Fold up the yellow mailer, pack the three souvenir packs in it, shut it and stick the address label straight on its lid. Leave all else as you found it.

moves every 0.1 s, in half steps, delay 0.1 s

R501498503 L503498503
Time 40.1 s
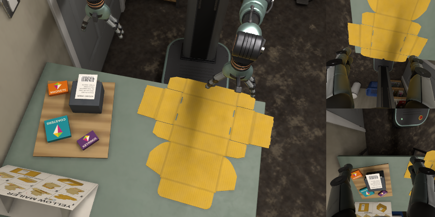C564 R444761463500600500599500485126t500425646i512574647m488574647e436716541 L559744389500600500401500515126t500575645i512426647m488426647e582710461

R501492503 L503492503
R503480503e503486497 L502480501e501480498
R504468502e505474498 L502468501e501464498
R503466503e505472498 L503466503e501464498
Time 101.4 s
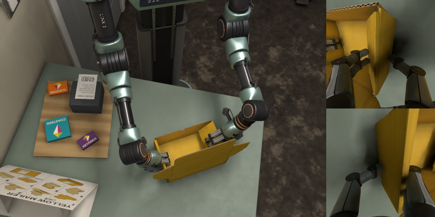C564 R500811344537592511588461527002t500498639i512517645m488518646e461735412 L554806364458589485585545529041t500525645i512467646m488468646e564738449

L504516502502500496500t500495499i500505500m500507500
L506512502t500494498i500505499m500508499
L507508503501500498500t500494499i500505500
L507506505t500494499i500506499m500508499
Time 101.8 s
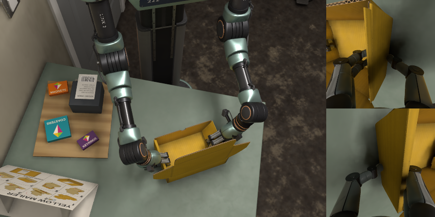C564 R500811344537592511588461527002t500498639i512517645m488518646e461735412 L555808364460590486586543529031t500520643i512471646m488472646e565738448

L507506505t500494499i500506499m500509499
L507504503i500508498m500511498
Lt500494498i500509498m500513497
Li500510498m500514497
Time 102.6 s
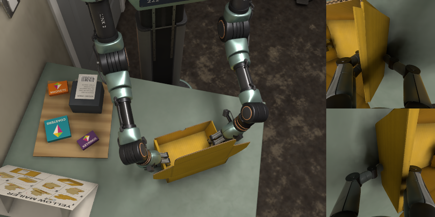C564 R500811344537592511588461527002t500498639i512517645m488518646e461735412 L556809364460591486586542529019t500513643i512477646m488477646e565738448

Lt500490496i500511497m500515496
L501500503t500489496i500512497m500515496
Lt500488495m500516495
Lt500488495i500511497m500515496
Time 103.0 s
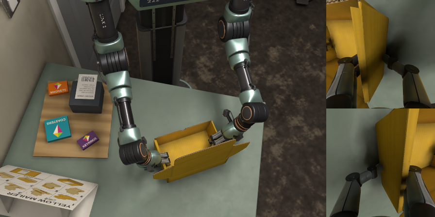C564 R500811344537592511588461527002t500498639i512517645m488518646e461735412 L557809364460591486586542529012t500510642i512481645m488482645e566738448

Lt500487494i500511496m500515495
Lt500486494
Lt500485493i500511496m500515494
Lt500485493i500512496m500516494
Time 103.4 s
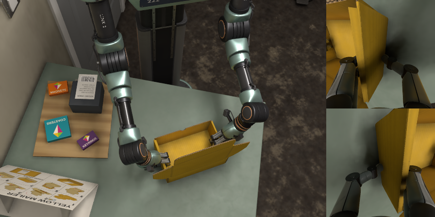C564 R500811344537592511588461527002t500498639i512517645m488518646e461735412 L557809364460591486586542529009t500509642i512483645m488483645e566738448

Lt500484492i500513495
Lt500483492i500513495m500518493
hold
Lt500482491i500514495m500518493
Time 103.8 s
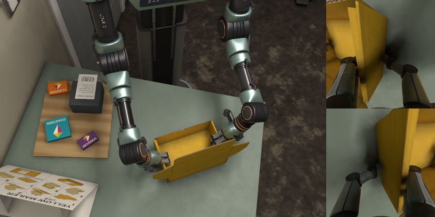C564 R500811344537592511588461527002t500498639i512517645m488518646e461735412 L557809364460591486586542529007t500508642i512484645m488484645e566738449

hold
L497502501t500481489i500515494m500519492
L501508503499500502500
L503516503498500504500t500479488i500516493m500520491
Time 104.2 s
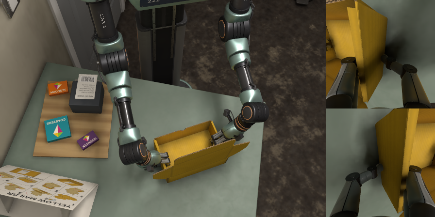C564 R500811344537592511588461527002t500498639i512517645m488518646e461735412 L557810365460591486586542529004t500507642i512486645m488486645e566738449

L505520504498500504500
L507528505500500504500t500480489i500517493m500522491
L507534505t500480488i500519492
L507538505
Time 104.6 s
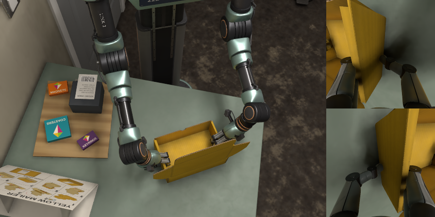C564 R500811344537592511588461527002t500498639i512517645m488518646e461734411 L557811365457589485585545528003t500504640i512484645m488485645e568738448

L507538505
hold
hold
hold
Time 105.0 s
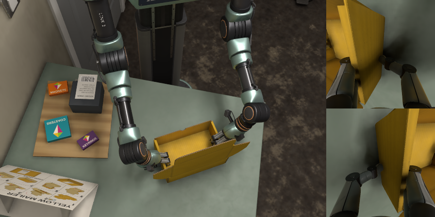C564 R500811344537592511588461526002t500498639i512517645m488518646e461734411 L558811365459590485585544528002t500503639i512483645m488484645e568738448

L508538507
L511542509501498507500
L515546510
L518548514503500508500
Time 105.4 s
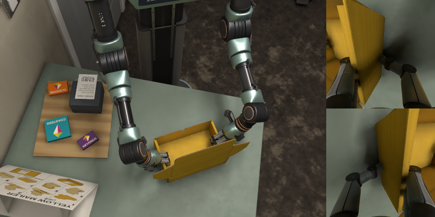C564 R500811344537592511588461526002t500498639i512517645m488518646e461734411 L558812365458590484585544529002t500503638i512483644m488483645e568738448

hold
L516548513
hold
hold
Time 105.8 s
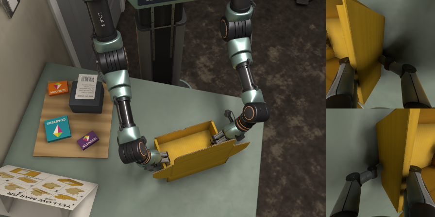C564 R500811345537592511588461526002t500498639i512517645m488518646e461734411 L558812365459590484585544529003t500502638i512482644m488482645e569738448

R498510504 L513534512
R498508504504496502500 L509520510503500510500
R500504506504494502500 L503508508502500512500
R500502506503494499500 L501498507500500511500
L501496507
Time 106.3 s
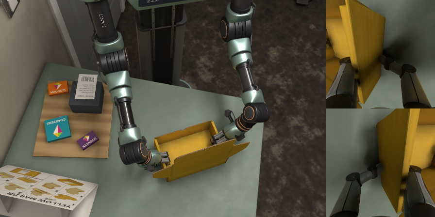C564 R500811345536592513588462528002t500498639i512517645m488517646e461735412 L558811365458590486585544529003t500503639i512483645m488483646e568738449

hold
hold
hold
B500501499
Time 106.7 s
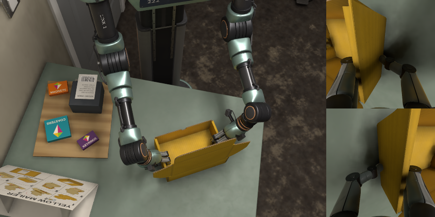C564 R500811345536592513587461529002t500498639i512517645m488517646e461735412 L558811365457589486584545529003t500504640i512484645m488484646e568738449

Rt500518488m500475490 B496507493
B490519481
B483532468
B478543458
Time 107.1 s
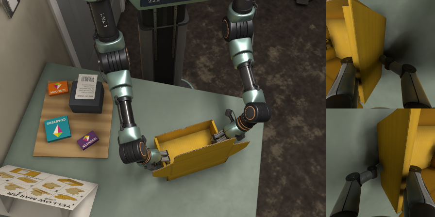C564 R499811348537592512588461526002t500498639i512517645m488517646e465735420 L558811366457589488585545526003t500504640i512484645m488484646e574738452

B475550452
B474552450
B476549452
B479543458
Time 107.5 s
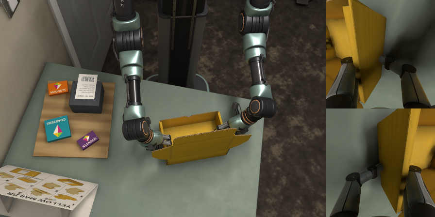C564 R503811367538592506591461513002t500498639i512517645m488517646e479735441 L564811376455589494588545514003t500504640i512484645m488484646e591738456

B483534467
B489520480
B496508491
hold
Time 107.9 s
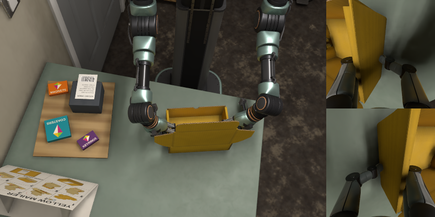C564 R506811376538592503592461505002t500498639i512517645m488517646e486735449 L568811379455589497589545506003t500504640i512484645m488484646e599738457

Lt500480488
hold
hold
hold
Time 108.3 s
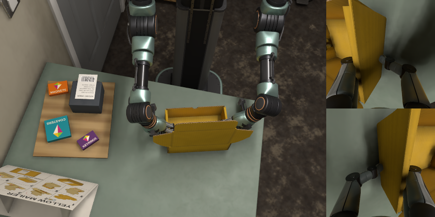C564 R505811375539592503592461505002t500498639i512517645m488517646e486735449 L566811379455589497589545506003t500504640i512484645m488484646e599738457

R487496488500502500500 L485498483500502500500
R471496475500506500500 L467496463499506502500
R463498468500506500500 L457496452500506506500
R466498471500506500500 L458496455500506506500
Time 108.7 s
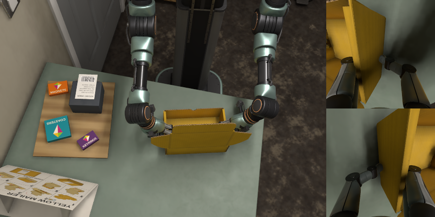C564 R501811372538592502592462503002t500498639i512517645m488517646e482733445 L562811374456590498590544503003t500504640i512484645m488485646e595737450

R468496472498506499500 L457494457500506504500
R470496473498506499500 L457492457500506506500
R472496474500506500500 L456492459500506506500
R472498474500506500500 L455492456500506506500
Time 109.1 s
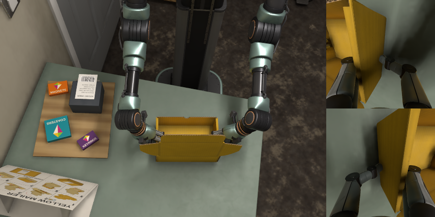C564 R493810364537593500593463499002t500497639i512517645m488516646e477730439 L554810364455589501589545499003t500505640i512485645m488485646e590732437

R477502476498506499500i500482493m500477490 L459496462498506506500
R482502480498506499500t500515491i500487495m500483493 L463498468498504506500t500484491i500514494m500517493
R495502491t500505497i500495498m500494498 L474496483t500494497i500505498m500506498
R504500500t500499500i500501500m500501500 Lt500501500i500499500m500499500
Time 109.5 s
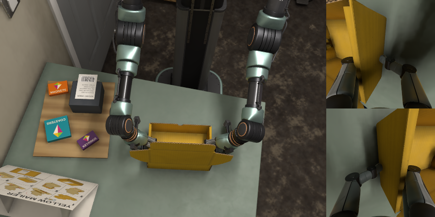C564 R487811359537593498593463495002t500496640i512516645m488516646e474727434 L547811356455589502589545495003t500505641i512485645m488485646e587727427

Rt500498500i500502500m500502500 Lt500501500i500497500m500498500
Rt500498500i500504500m500504500 L494498504500500504500t500502500i500496500m500496500
Rt500497500i500505500m500505500 Lt500502500i500495500m500495500
Rt500485503i500509500m500508500 L497500503t500514503i500491501m500491500
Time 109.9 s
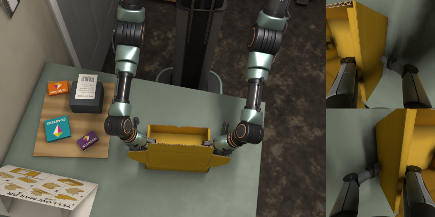C564 R487811359537593498593463495009t500493640i512519646m488518646e474727434 L547810356454589502588546495010t500509641i512482646m488482646e587726427

Rt500479505i500506501 Lt500519504i500493501
Rt500478505 Lt500521504
Rt500489503 Lt500510502
Rt500490503 Lt500508502
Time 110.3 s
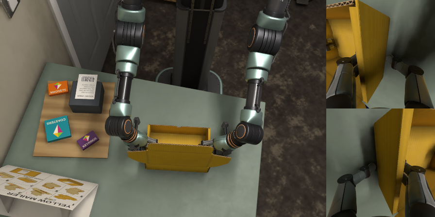C564 R488810359538593498593462495031t500478643i512526646m488525646e475727434 L546810356453588502588547495032t500523644i512475646m488475647e587726426

Rt500491503 Lt500508502
Rt500490503
Rt500489503 Lt500509503
Rt500489503
R500498504t500487503i500501500m500502500 L504498502t500511503i500498500m500499500
R500468506t500486503 L507474503500502504500t500512502
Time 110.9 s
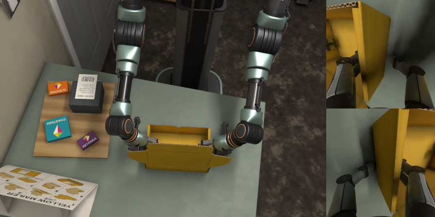C564 R488810359537593498593463495033t500475644i512526647m488526646e475727434 L546809356453588502588547495033t500525645i512475646m488474647e587726426

R501434509t500486502i500503500m500503500 L509446506500502511500t500513502i500497500m500498500
R503410508499502497500t500499500 L509426506500502515500t500502500m500498500
R500404511500504496500t500503499i500504500m500504500 L508420507502500516500t500497499i500497500m500497500
R485416511502514494500t500505499m500503500 L507416505503500520500t500495499
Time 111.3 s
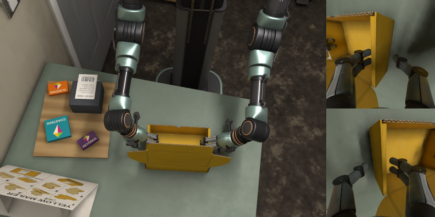C564 R488796360538592497592462494048t500463647i512528647m488529647e474731441 L547797356446584503584554495047t500536647i512472647m488472647e590730432

R468436511507526492500t500501499i500504500m500504500 L506420502502502522500t500496499m500498500
R450468512511542494500 L504450500500502515500
R438494514511554494500t500497499i500504500m500504500
R432504520513560494500t500498500
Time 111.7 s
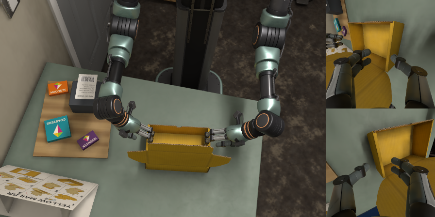C564 R480785362540591492586459470049t500466646i512532647m488532647e464731447 L548784356436577504577564495044t500531646i512470647m488470647e593731433

R433504521513558494500t500497500i500504500m500504500
R433504521513558494500t500497500i500504500m500504500
R434506519513558494500t500496500i500504500m500504500
R434506519512560496500i500504500m500504500
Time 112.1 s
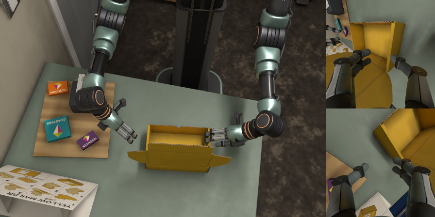C564 R465786366539591484562461432057t500462645i512536647m488536647e453730455 L548784357436577504577564495044t500531646i512470647m488470647e593731433

R434504519512560496500t500496500i500504500m500504500
R433504521513560494500i500504500m500504500
R434504519513560494500t500496500i500504500m500504500
R434506519512560496500t500496500i500504500m500504500
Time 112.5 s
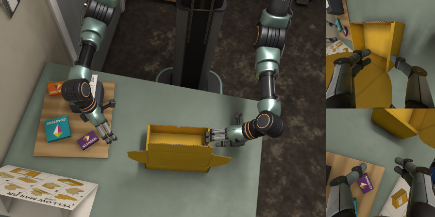C564 R450788369533592477524468408065t500458645i512541647m488541647e443727462 L548784357436577504577564495044t500531646i512470647m488470647e593731433

R436506519512558496500t500496500i500504500m500504500
R434504519514560497500t500496500i500504500m500504500
R435504517515560495500t500496500i500504500m500504500
R437504518512558496500t500496500i500504500m500504500
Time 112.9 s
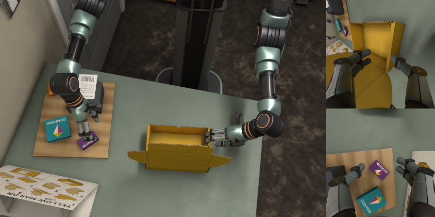C564 R435789373524593474479478405074t500454645i512545647m488545647e436723466 L548784357436577504577564495044t500531646i512470647m488470647e593731433

R442504515510554496500t500496500i500504500m500504500
R449502514510546497500t500496500i500504500m500504500
R456500512510540497500
R462502513507536499500t500497500i500504500m500504500
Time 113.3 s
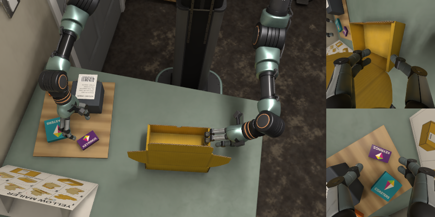C564 R422791375517595474445487418083t500449646i512549647m488549647e432720467 L547784357436577504577564495044t500531646i512470647m488470647e593731433

R463502511507536499500t500497500
R461502510509536499500t500496500i500504500m500504500
R461500510508536497500
R463500511508534497500t500496500i500504500m500504500
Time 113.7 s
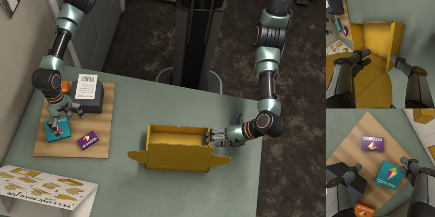C564 R413792378511596476424493436090t500446646i512553647m488553647e430719466 L548784357436577504577564495044t500531646i512470647m488470647e593731433

R461500512507536499500
R461502512507536499500t500496500i500505500m500505500
R463504511507536499500i500503500m500503500
R468514509507530499500t500495500i500505500m500505500
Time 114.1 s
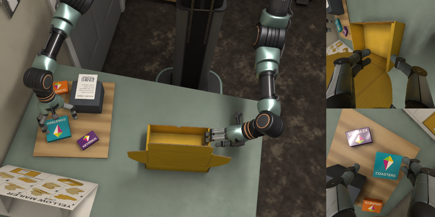C564 R404793380507597479409498458098t500442646i512557647m488557647e429717464 L547784357436577504577564495044t500531646i512470647m488470647e593731433

R473524508507524499500m500503500
R488518504503514499500
R499504502
hold
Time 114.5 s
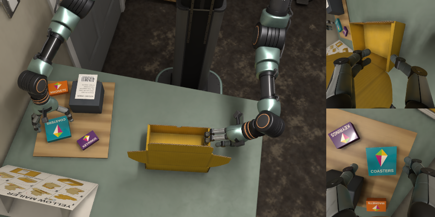C564 R399797380506598481404501472106t500438646i512561647m488561647e430717460 L547784356436577504577564495044t500531646i512470647m488470647e593731433

hold
hold
hold
R499496502 L504498502
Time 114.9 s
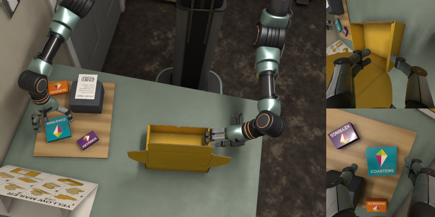C564 R399797381506598481404500472106t500438646i512561647m488561647e430717461 L548784357436577504577564495044t500531646i512470647m488470647e593731433

hold
hold
R503496503
hold
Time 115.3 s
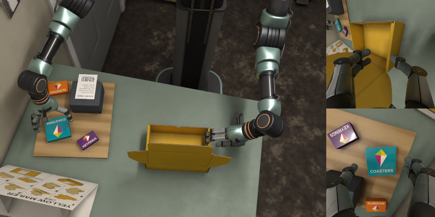C564 R399796381506598481404500472106t500438646i512561647m488561647e430717461 L548784357436577504577564495044t500531646i512470647m488470647e593731433

R501500503
R498518504
R496536505
R497538503
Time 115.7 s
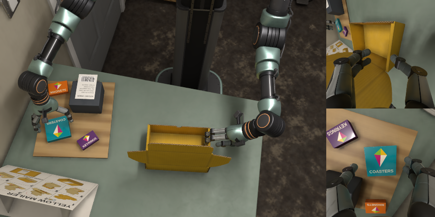C564 R398801381506598481404500472106t500438646i512561647m488561647e431718459 L548784357436577504577564495044t500531646i512470647m488470647e593731433

R501534503
R501530503
R503526503
R503516503
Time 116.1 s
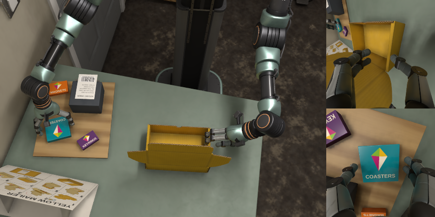C564 R398808381506598481404500472106t500438646i512561647m488561647e434719454 L548784357436577504577564495044t500531646i512470647m488470647e593731433

hold
hold
Rt500506500i500497500m500497500
Rt500514500i500489500m500489500
Ri500489500m500489500
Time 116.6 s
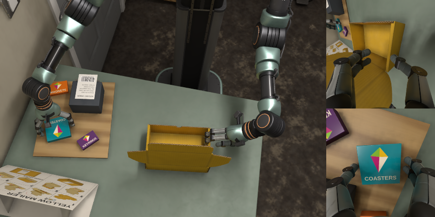C564 R398809381506598481404500472097t500443646i512558647m488557647e434719453 L548784357436577504577564495044t500531646i512470647m488470647e593731433

Ri500489500m500490500
Rt500500501i500497500m500497500
Rt500515501i500487501m500487501
Rt500530498i500478500m500477500
Rt500534496i500475499m500475499
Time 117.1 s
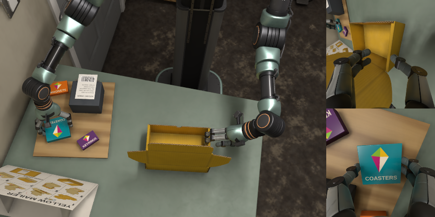C564 R398809381506598481404500472086t500448646i512551647m488551647e434719453 L548784357436577504577564495044t500531646i512470647m488470647e593731433

Rt500537493i500471497m500471497
Rt500537493m500470497
hold
Rt500536494
Rt500534494i500472497m500471497
R502492501t500531496i500474498m500473498
R506470500500498500500t500530496i500475498m500474498
R518446499500494500500t500530496i500476498m500475498
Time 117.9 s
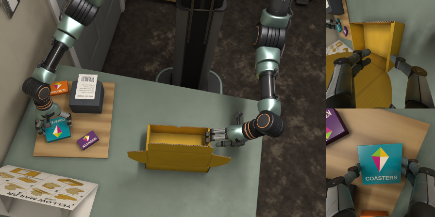C564 R398808381506598481404500472085t500449646i512551647m488551647e433719455 L548784357436577504577564495044t500531646i512470647m488470647e593731433

R556446490500482500500t500529496m500476498
R596456483500470500500i500477498
R614464479500462500500t500528497 L504498502
R615466477500462500500i500478499m500478499
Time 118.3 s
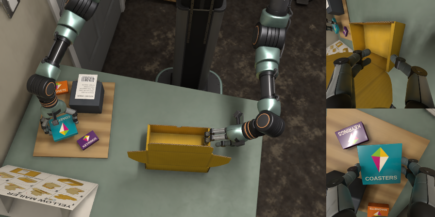C564 R412798378508598483410500456085t500448646i512551647m488551647e436722462 L548784357436577504577564495044t500531646i512470647m488470647e593731433

R613472477500462500500t500527498i500479499m500479499
R616474476500462500500t500526498i500480499
R615478477501462498500t500525498m500480499
R619480477501460498500i500481499
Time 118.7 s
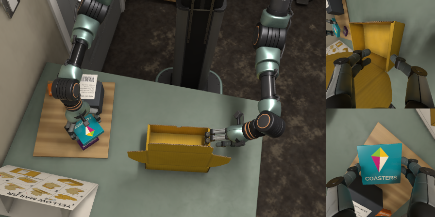C564 R437793373512598486426499433086t500448646i512551647m488551647e447729459 L548784356436577504577564495044t500531646i512470647m488470647e593731433

R617482476500462500500
R615484477500462500500
R613488477500462500500t500527498i500480499m500479499
R612492479500464500500
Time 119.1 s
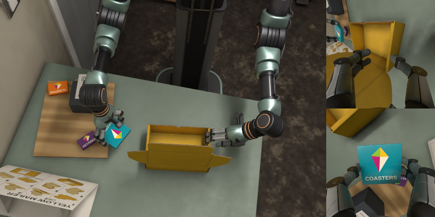C564 R462790368516598490449500414086t500448646i512551647m488551647e465733452 L548784356436577504577564495044t500531646i512470647m488470647e593731433

R603492481500468500500
R596496483501468498500
R592498481501468498500
R594500482500470500500
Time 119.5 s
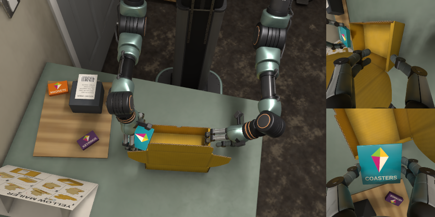C564 R485789364519598495473500404086t500448646i512551647m488551647e481733445 L548784356436577504577564495044t500531646i512470647m488470647e593731433

R591500483500470500500
R584500484500472500500
R551498491500484500500
R518498499498494499500
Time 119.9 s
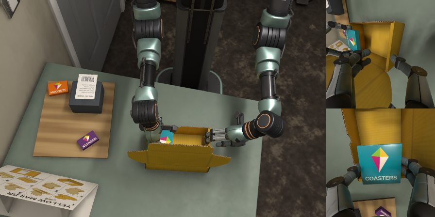C564 R503790360519598499493501400086t500448646i512551647m488551647e493730440 L548784356436577504577564495044t500531646i512470647m488470647e593731433

hold
hold
hold
hold
